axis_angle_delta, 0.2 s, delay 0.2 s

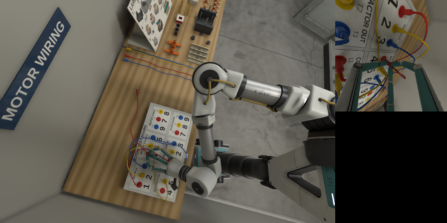R 564 -32 86, 69 -25 -68, 63 -26 74, 10, tips 0 -19 199, 8 1 197, -6 1 196. Base. Camera 565 -60 847, -10 -25 -96, -99 -7 12

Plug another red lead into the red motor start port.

position: -0.1 0.1 -0.5; rotation: 0.85 -0.24 0.48 0.1; gripper: 1.0; thumb: 0.0 0.0 0.0; index: -1.4 -0.1 -0.5; middle: 1.4 -0.1 -0.5
base: 0.0 0.0 0.0
